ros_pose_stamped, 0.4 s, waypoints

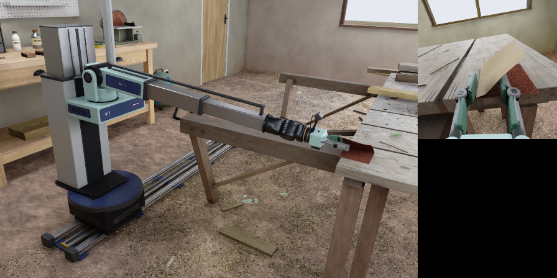R 1275 79 804, 100 -2 -3, -2 -99 -11, 36. Base. Camera 1415 -1205 1301, -47 80 -38, 86 51 3
pose: {position: {x: 1.2754, y: 0.0792, z: 0.8037}, orientation: {x: -0.717, y: 0.046, z: -0.695, w: 0.034}}
gripper: {position: 0.0355}
base: {forward: 0.0000, left: 0.0000, turn_left: 0.000}

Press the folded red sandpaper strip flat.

pose: {position: {x: 1.2342, y: 0.0806, z: 0.8180}, orientation: {x: -0.742, y: 0.008, z: -0.670, w: -0.007}}
base: {forward: 0.0000, left: 0.0002, turn_left: 0.000}
